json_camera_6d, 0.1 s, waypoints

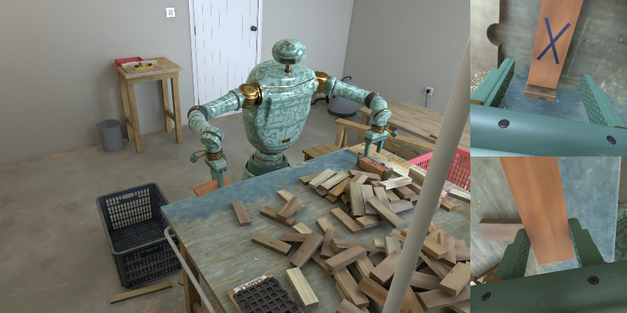R -73 103 1447, 8 85 52, -49 -43 76, 46. L 691 -21 1746, 0 87 48, -87 24 -43, 77. Base. Camera 935, 0 -87 -48
{"right": {"position": [-0.073, 0.103, 1.447], "rotation": [-0.868, 0.314, -0.385, -0.491, -0.425, 0.760], "gripper": 0.046}, "left": {"position": [0.691, -0.021, 1.746], "rotation": [0.495, 0.421, -0.760, -0.869, 0.240, -0.433], "gripper": 0.077}, "base": [0.000, 0.000, 0.000]}

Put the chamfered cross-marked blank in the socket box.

{"right": {"position": [-0.097, 0.133, 1.449], "rotation": [-0.869, 0.293, -0.398, -0.491, -0.426, 0.760], "gripper": 0.036}, "left": {"position": [0.690, -0.021, 1.746], "rotation": [0.495, 0.419, -0.761, -0.869, 0.240, -0.434], "gripper": 0.077}, "base": [0.000, 0.000, 0.000]}
